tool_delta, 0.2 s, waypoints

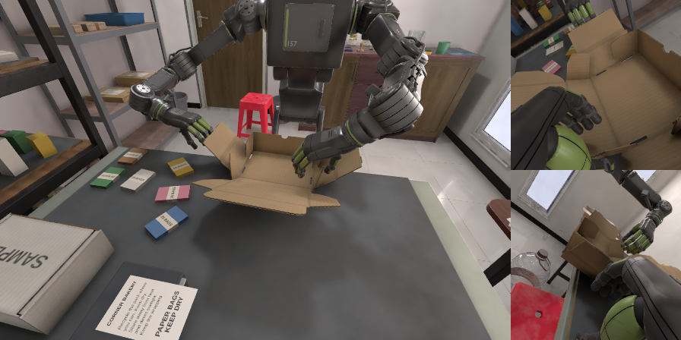R -174 378 642, 39 91 -12, 88 -40 -24, 56, tips 15 12 124, 21 82 125, 4 83 125, -13 83 122, -28 85 109. L 148 342 457, 4 98 20, 97 2 -26, 44, tips 15 -17 124, 21 -76 125, 4 -76 125, -13 -77 122, -28 -78 109. Base. Camera 437, 0 61 79, 100 1 0

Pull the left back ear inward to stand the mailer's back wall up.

R500500500500500500501t500500500i500500500m500500500r500500500l500500500 L498504521500500500501t500500500i500500500m500500500r500500500l500500500 B500500500
